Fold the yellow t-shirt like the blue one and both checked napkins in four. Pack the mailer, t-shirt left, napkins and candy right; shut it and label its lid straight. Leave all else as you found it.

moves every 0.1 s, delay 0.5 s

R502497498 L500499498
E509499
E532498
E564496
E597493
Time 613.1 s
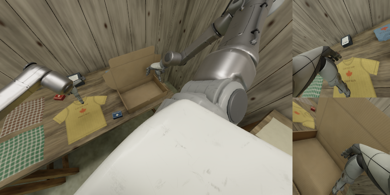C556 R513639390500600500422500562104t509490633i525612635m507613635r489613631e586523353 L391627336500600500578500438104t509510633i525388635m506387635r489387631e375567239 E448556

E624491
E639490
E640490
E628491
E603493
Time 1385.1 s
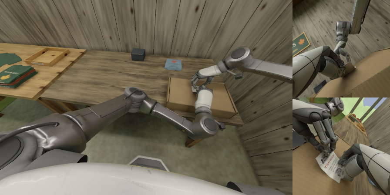C552 R582612359501600503402500520015t517538632i524567633m506570634r489575631e640546279 L577607340522560577484580442000t518452632i525441635m507441634r489453560e481596320 E509552

Lt500494498i499504499m500503499
L499498500t500499500i500501500m500501500
L499497500t500501500i500499500m500499500
L499497500
R500508499 Lt500501500i500499500m500499500
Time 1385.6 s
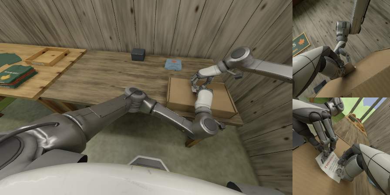C552 R582612359501600503402500520017t516537632i524567633m506572634r489575631e640546279 L577607340522560577484580442000t518452632i525441635m507441634r489453560e481596320 E509552

Lt500501500i500498500m500498500
Lt499505500i500495500m500495500
Lt498511501i500495500m500494500r500502505
Lt498513501i500496500r500503507
Rt498491502 L499499500t498512501r500503507
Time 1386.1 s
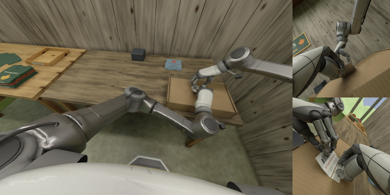C552 R582612359501600503402500520017t516536632i524567633m506572634r489575631e640546279 L578607340522560577484580442000t518454632i525439635m507440635r489453560e481595321 E509552

Lt498509501i500498500r500501506
Lt499506501m500499500
hold
Lr500500501
Lt500500501
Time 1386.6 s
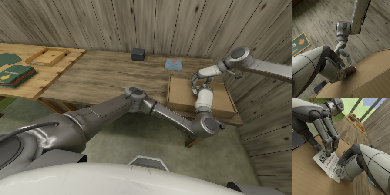C552 R582612359501600503402500520017t516536632i524567633m506572634r489575631e639546279 L578607340522560577484580442015t516465633i525434635m507433635r489456566e481595321 E509552

Lt500499501
L499499500t500498500
L499499500t500498500
Lt500498500
Lt500498500
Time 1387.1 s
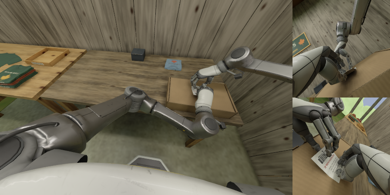C552 R582612359501600503402500520018t516536632i524567633m506572634r489575631e639546279 L578607340522560577484580442023t515472634i525432635m507432635r489457571e482595321 E509552

Lt500498499
L499499499t500498499
L499499497
L499500496t500499500
L498499494t500499500
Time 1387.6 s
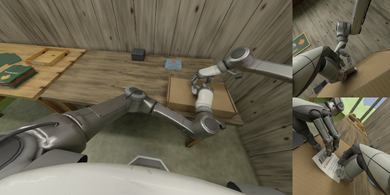C552 R582612359501600503402500520018t516535632i524567633m506572634r489575631e640546279 L578606340522560577484580442020t515469635i525432635m507432635r489457571e482595321 E509552

R500507499 L498498493
L498498493t500499500
L498497492
L498497491
L499499500
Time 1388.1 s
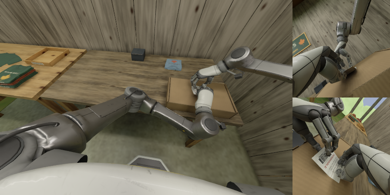C552 R582612359501600503402500520018t516535632i524567633m506572634r489575631e640546279 L577607339521560577484580442018t516467634i525432635m507432635r489457571e482596320 E509552

L500498501t500500499
hold
hold
hold
Lt500501500
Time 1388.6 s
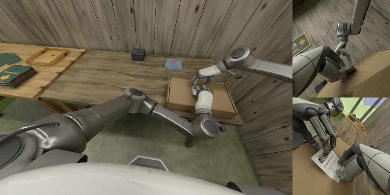C552 R582612358501600503402500520020t516534632i525568634m506572634r489575631e640546279 L577607338521560577484580442018t516466635i525432635m507432635r489457571e482596319 E509552

R501507499 L500499500
R501504499
R501501500 L500499500
R501499501
R501497502m500501501 Lt500499500
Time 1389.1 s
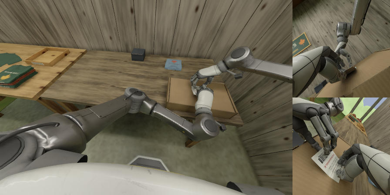C552 R582612359501600503402500520020t516534632i525568634m506573634r489575631e640546279 L577607338522560577484580442018t516466634i525432635m507432635r489457571e482596320 E509552

R502496508
R503497514i500502500
R503499517
R502500517
R502501512 L499499500
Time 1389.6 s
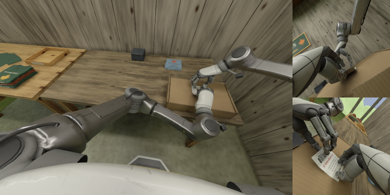C552 R583612359501600503402500520028t515528634i525572635m506574635r489575631e639546279 L577606338522560577484580442019t516467634i525432635m507432635r489457571e481596320 E509552

R500503506
R500504502
R500505501t500499500
R500506501
Rt500499501i499500501
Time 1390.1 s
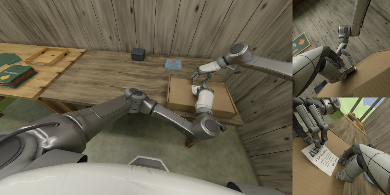C552 R584611367501600503402500520031t515527634i525575635m506575635r489575631e636547284 L577606338522560577484580442018t516466634i525432635m507432635r489457571e481596319 E509552

Ri499501501
Rt500504500i499499500m500499500
Rt501509498i499496499m500498499
Rt500506499i500497500
R499504499t500503499i500498500m501500500
